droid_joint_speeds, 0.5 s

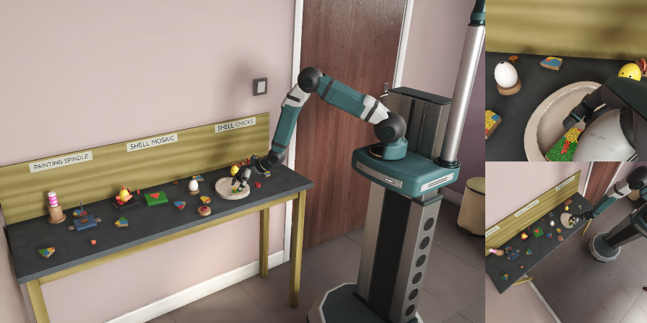R joints 55 58 108 -34 60, 435 -471 58, 65 -2 -76, -15 -98 -10, 37, tips 15 11 125, 15 83 125, 6 43 74. Torso joints 719. Base. Camera 1273 926 924, -48 -77 -42, -85 53 0

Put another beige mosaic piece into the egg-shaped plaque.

[-0.10, -0.12, 0.07, 0.15, -0.03, 0.61, 0.000, 0.000, 0.000, 0.000, 0.000, 0.000, 0.000, 0.000, 0.000, 0.000, 0.000, 0.000, 0.000]
